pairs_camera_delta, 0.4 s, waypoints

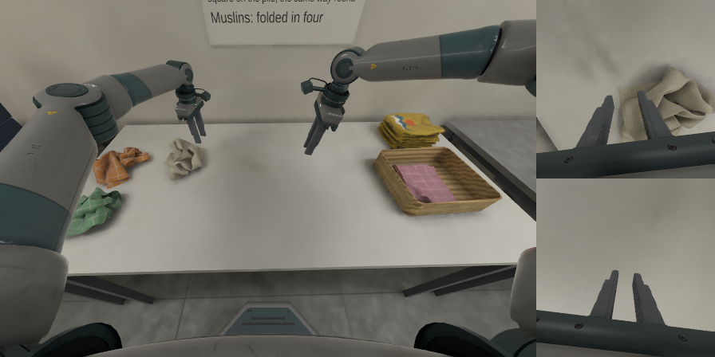R 139 -105 629, -21 63 75, 5 -76 65, 25. L -299 -184 812, -1 65 76, -17 74 -64, 42. Base. Head 0 49. Camera 574, 0 -66 -75

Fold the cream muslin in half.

R: position x=+0 y=+0 z=+0 | L: position x=-7 y=+45 z=+53 rotation rx=-0.1 ry=-0.6 rz=-1.5 | base forward=+0 left=+0 turn_left=+0.0 | head pan=+0.0 tilt=-0.2
